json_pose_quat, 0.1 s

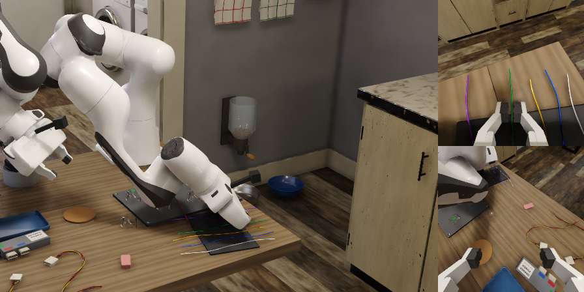R 345 -66 1072, 61 47 -64, 62 -79 1, 80. L 573 339 906, 32 61 -72, 88 -47 0, 6. Camera 1770 -832 1823, -68 61 -40, 65 76 4
{"right": {"position": [0.345, -0.066, 1.072], "rotation": [0.135, -0.856, -0.296, -0.401], "gripper": 0.080}, "left": {"position": [0.573, 0.339, 0.906], "rotation": [0.193, -0.795, -0.479, -0.319], "gripper": 0.006}}

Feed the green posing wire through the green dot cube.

{"left": {"position": [0.575, 0.341, 0.898], "rotation": [0.192, -0.795, -0.479, -0.319], "gripper": 0.008}}
